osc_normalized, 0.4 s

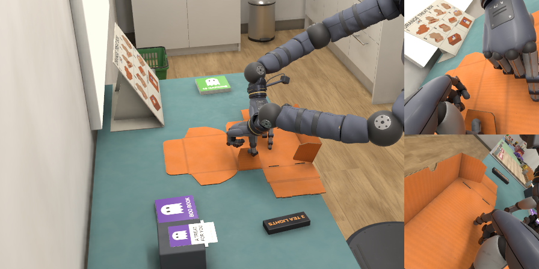R 566 -68 13, 1 1 -100, -7 100 0, 72, tips 17 -13 122, 16 104 124, 6 44 74, -10 40 66, -22 39 60. L 660 34 33, 8 -11 -99, -61 78 -13, 25, tips 19 -19 106, 16 -75 108, 7 -43 74, -10 -40 67, -22 -39 60. Base. Camera 873 1507 952, -5 -87 -50, -100 8 -4

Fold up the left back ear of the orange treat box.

[0.000, 0.000, 0.000, 0.000, 0.000, 0.000, -0.18, 0.000, 0.000, 0.000, 0.000, 0.000, 0.000, 0.000, 0.000, 0.000, 0.000, 0.000, 0.000, 0.000, 0.000, 0.000, -0.001, -0.053, -0.123, 0.000, 0.000, 0.000, 0.46, -0.009, 0.004, 0.004, 0.000, 0.000, 0.000, 0.000, 0.000, 0.000, 0.000, 0.000, 0.000, 0.000, 0.000, 0.000, 0.000, 0.000, 0.001]
